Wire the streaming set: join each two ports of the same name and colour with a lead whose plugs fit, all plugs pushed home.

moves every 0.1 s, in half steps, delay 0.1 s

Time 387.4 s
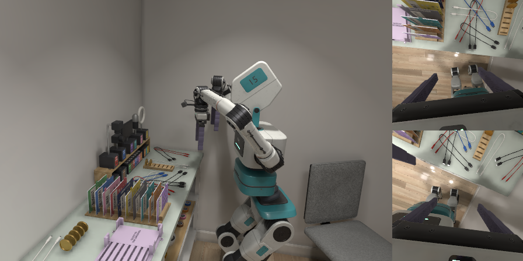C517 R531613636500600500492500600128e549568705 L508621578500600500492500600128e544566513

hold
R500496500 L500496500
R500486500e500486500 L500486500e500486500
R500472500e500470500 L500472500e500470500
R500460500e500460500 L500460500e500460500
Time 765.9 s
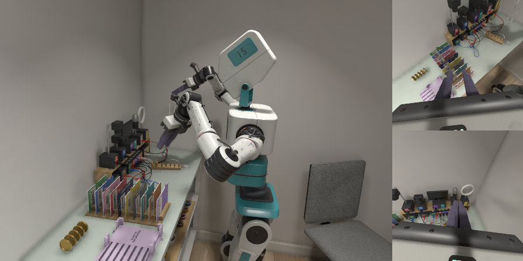C517 R467570661425553539546500589002e545572694 L468604523457582538567500575030e522583435

hold
hold
hold
hold
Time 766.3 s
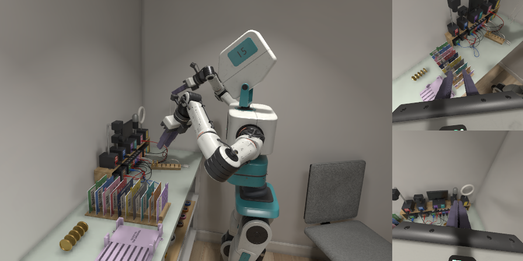C517 R467570661425553539546500589002e545572694 L468604523457582538567500575030e522583435

hold
hold
hold
hold
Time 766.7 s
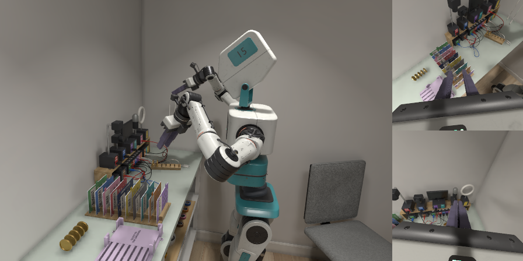C517 R467570661425553539546500589002e545572694 L468604523457582538567500575030e522583435

hold
hold
hold
hold
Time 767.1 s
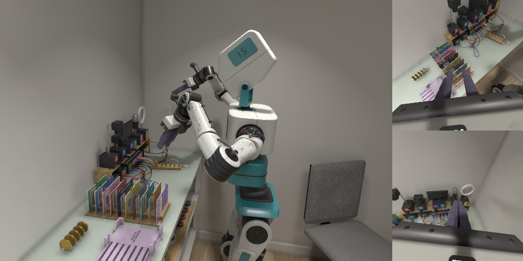C517 R467570661425553539546500589002e545572694 L468604523457582538567500575030e522583435

hold
hold
hold
hold
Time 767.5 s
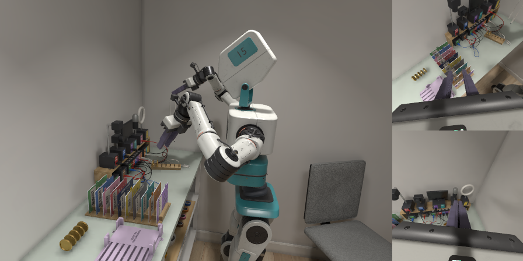C517 R467570661425553539546500589002e545572694 L468604523457582538567500575030e522583435

hold
hold
hold
hold
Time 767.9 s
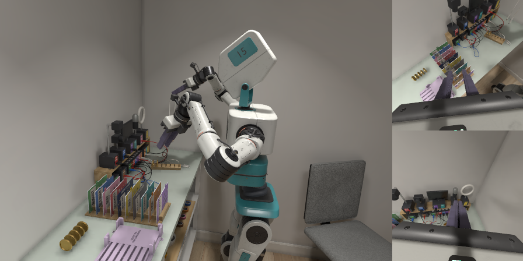C517 R467570661425553539546500589002e545572694 L468604523457582538567500575030e522583435

hold
hold
hold
hold
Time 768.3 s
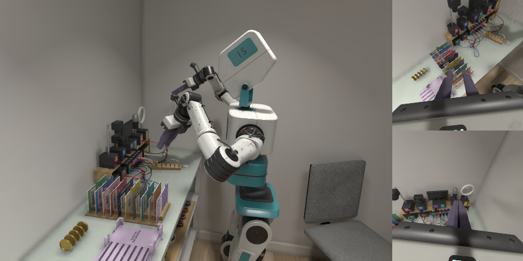C517 R467570661425553539546500589002e545572694 L468604523457582538567500575030e522583435

hold
hold
hold
hold
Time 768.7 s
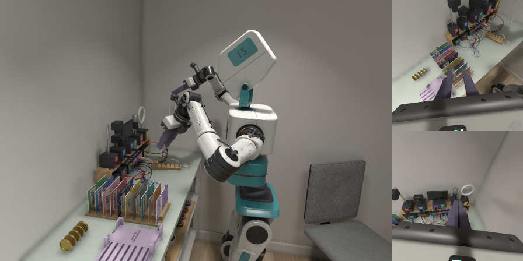C517 R467570661425553539546500589002e545572694 L468604523457582538567500575030e522583435

hold
hold
hold
hold
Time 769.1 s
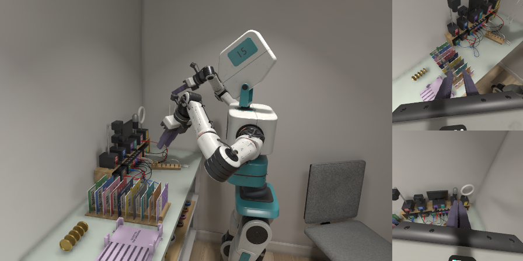C517 R467570661425553539546500589002e545572694 L468604523457582538567500575030e522583435

hold
hold
hold
hold
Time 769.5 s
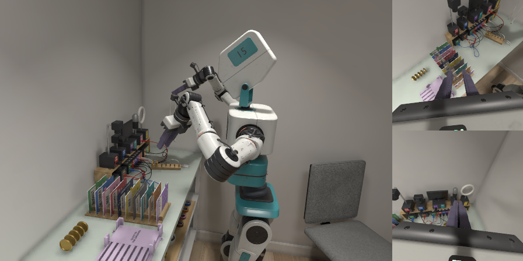C517 R467570661425553539546500589002e545572694 L468604523457582538567500575030e522583435

hold
hold
hold
R499500497500498500500
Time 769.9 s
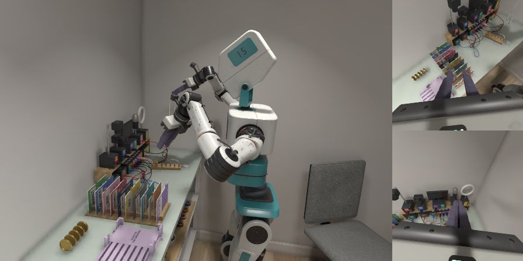C517 R467570661425553539546500589002e545572694 L468604523457582538567500575030e522583435

R498500495499496497500
R497500492498494495500
R496500489498490495500
R496500485498486495500
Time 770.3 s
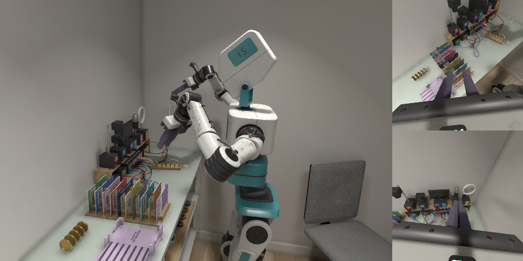C517 R466571659425556535541500591002e544572694 L468604523457582538567500575030e522583435

R494502482497484492500
R492502477497480488500
R490502472495476487500
R490502467496474485500
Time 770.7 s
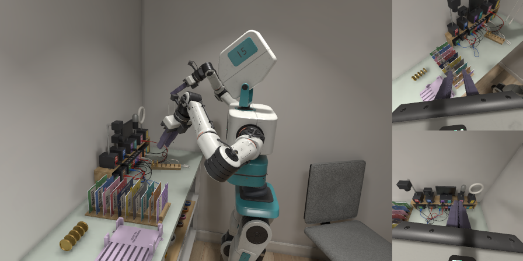C517 R465571655425562524529499596002e544572694 L468604523457582538567500575030e522583435

R489504465497472486500
R489506465498470484500
R489506465498468484500
R489504465498468484500
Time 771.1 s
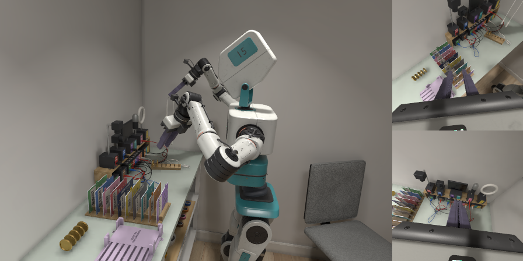C517 R463572647430571506508499600002e542571693 L468604523457582538567500575030e522583435

R489506465499468487500
R491506466501468487500
R492508464503468488500
R491508466503468488500
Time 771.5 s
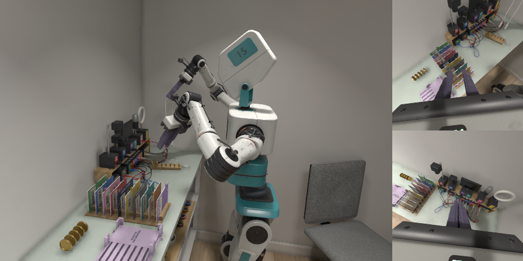C517 R461573640439578490483500598002e537571690 L468604523457582538567500575030e522583435

R491510466503468488500e478496486
R492514468502470490500e481496488
R492520473503472493500
R493528475503474493500
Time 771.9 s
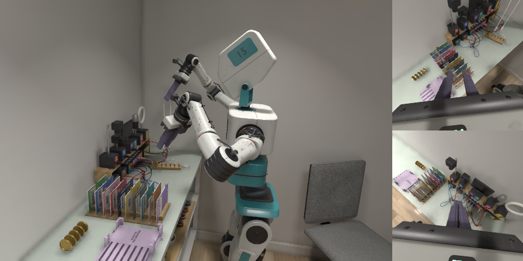C517 R459576632449583478460500592002e532570687 L468604523457582538567500575030e522583435

R495534481502478494500
R496542485502482496500
R497548488502486496500
R499554491502490496500
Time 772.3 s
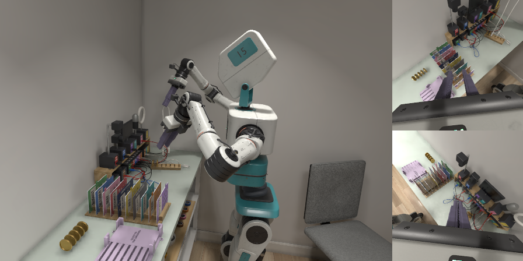C517 R457586628458586472445500583002e529575687 L468604523457582538567500575030e522583435

R500560496501494498500
R499566497500496500500
R500568500
R500562500e522524516
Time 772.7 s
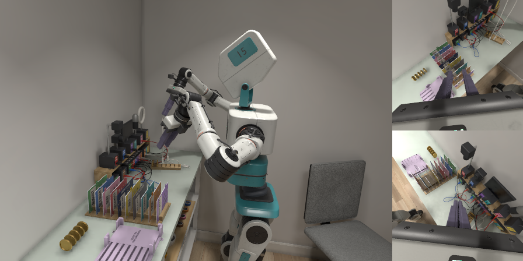C517 R457598627459586471442500581002e531580689 L468604523457582538567500575030e522583435

R500556500
R500550500
R500542500
R500534500
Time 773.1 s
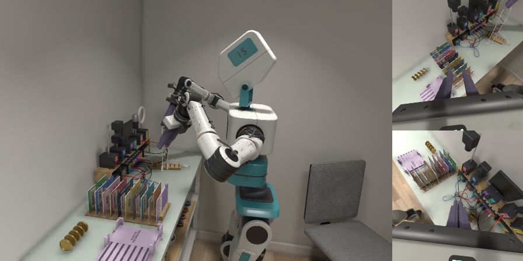C517 R457611627459586471442500581002e535586692 L468604523457582538567500575030e522583435

R500526500
R500516500
R500510500
hold
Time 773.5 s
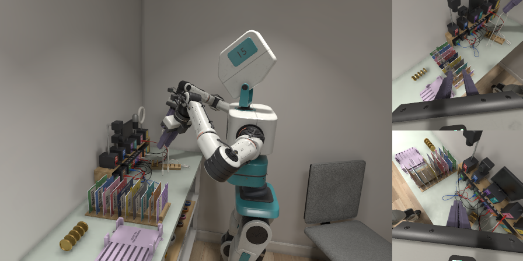C517 R457616627459586471442500581002e536588692 L468604523457582538567500575030e522583435

R500502500
hold
hold
hold
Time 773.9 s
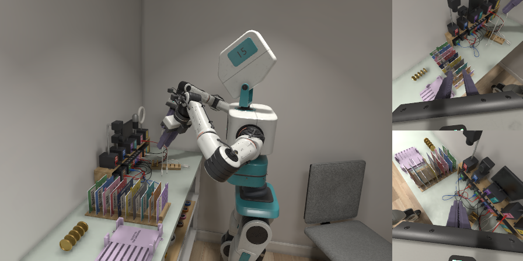C517 R457616627459586471442500581002e536588692 L468604523457582538567500575030e522583435

hold
hold
hold
hold
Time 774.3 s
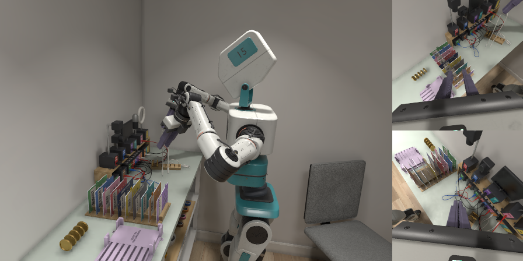C517 R457616627459586471442500581002e536588693 L468604523457582538567500575030e522583435

hold
R500502500
R503504499
R503508499
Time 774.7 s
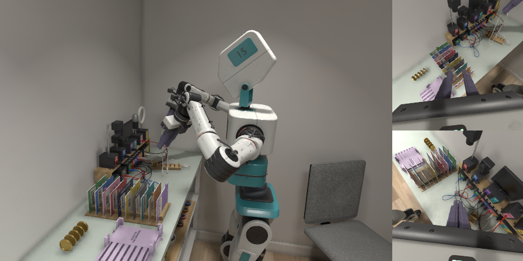C517 R457616627459586471442500581002e536588693 L468604523457582538567500575030e522583435

R502510496
R502514496
R502514496
R503512497
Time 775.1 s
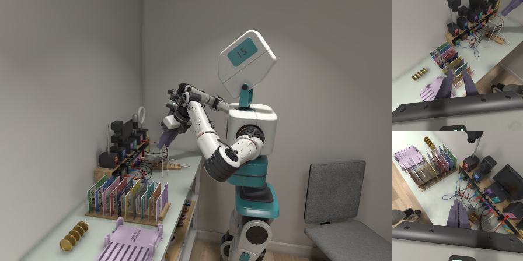C517 R458619626459586471442500581002e537589693 L468604523457582538567500575030e522583435

R503512497
R503514497501500498500
R502514496
R502514496
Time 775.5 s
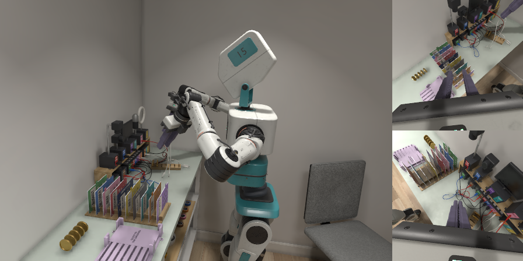C517 R458622626460587471442500581002e537590693 L468604523457582538567500575030e522583435

R503514497
R503514497
R504514495
R507518490
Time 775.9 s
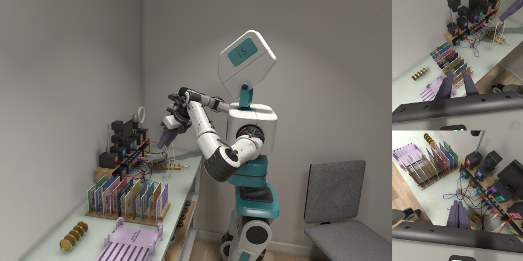C517 R459625625460587471442500581002e537591693 L468604523457582538567500575030e522583435

R512524483
R517528477
R520530474503500499500
R522532470
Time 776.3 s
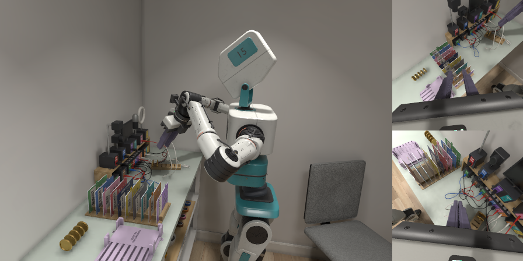C517 R462630621460587471442500581002e538593693 L468604523457582538567500575030e522583435

R522532468501500498500e494504498
R522536468e493504495
R524540465501500498500
R528548460
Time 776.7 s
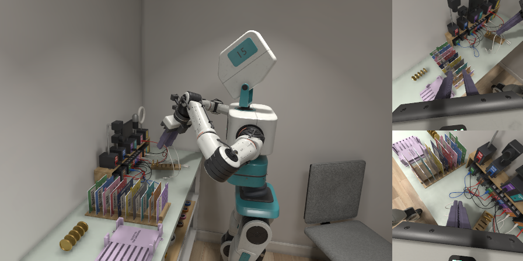C517 R467638614461588472442500582002e536594692 L468604523457582538567500575030e522583435

R531552459501500498500
R531552459501500498500
R529554458502500496500
R529554458
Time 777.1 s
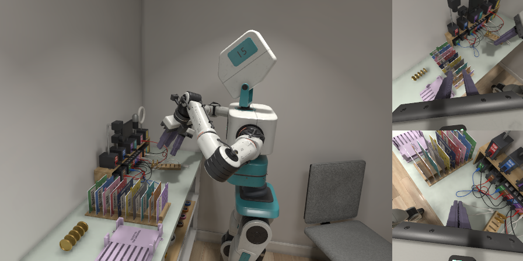C517 R474649604462588473442500582002e533599690 L468604523457582538567500575030e522583435

R531554459501500498500
R531554459503500499500
R531554459
R530552456501500498500
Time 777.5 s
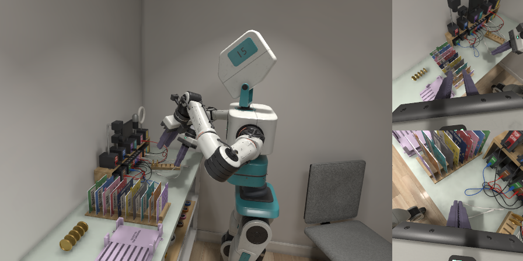C517 R480661595463589475442499582002e527606685 L468604523457582538567500575030e522583435

R529552458502500496500
R531554459e476532466
R531554459
R528552460501498498500
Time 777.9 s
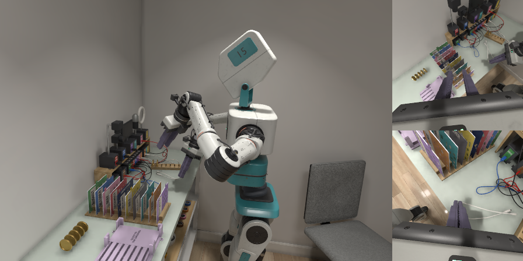C517 R487673586465590475442500582002e522614678 L468604523457582538567500575030e522583435

R527550462
R523548466501500498500
R520546474
R516540478
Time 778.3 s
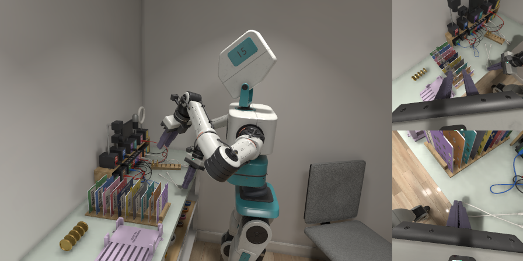C517 R493686577466591476442500581002e519624668 L468604523457582538567500575030e522583435

R514536482
R510528487
R506518492
R504508495
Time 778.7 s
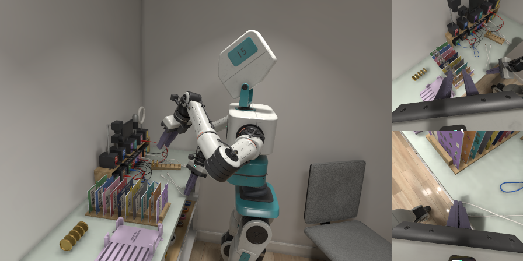C517 R495692574466591476442500581002e520629665 L468604523457582538567500575030e522583435

hold
R500500500
hold
R500500500500500500522
hold
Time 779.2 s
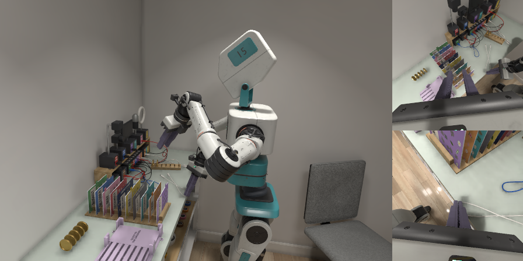C517 R496692574466591476442500581002e520629665 L468604523457582538567500575030e522583435

R500500500
hold
R500498500
R503490503
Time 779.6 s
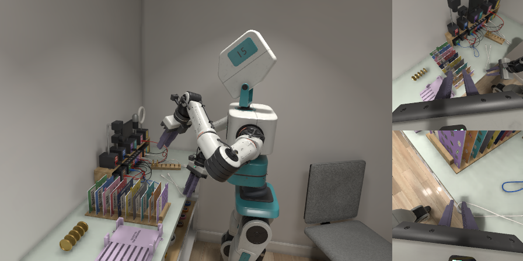C517 R496692574466591476442500581024e520629665 L468604523457582538567500575030e522583435

R507478505
R508460506
R508444506e485474504
R503436503e478468499
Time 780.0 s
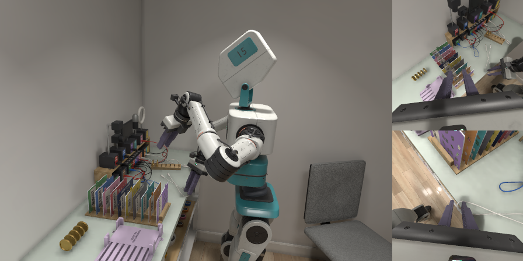C517 R497687575466591476442500581024e519627666 L468604523457582538567500575030e522583435

R496438498e476470494
R495454496
R497470497
R499484497
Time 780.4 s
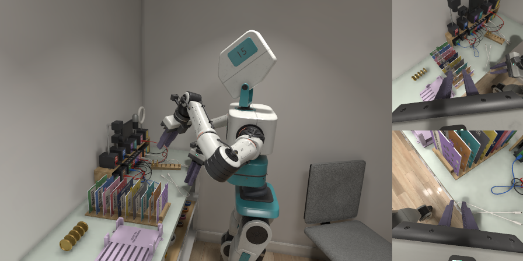C517 R497674575466591476442500581024e515621666 L468604523457582538567500575030e522583435

hold
R498500499
hold
hold
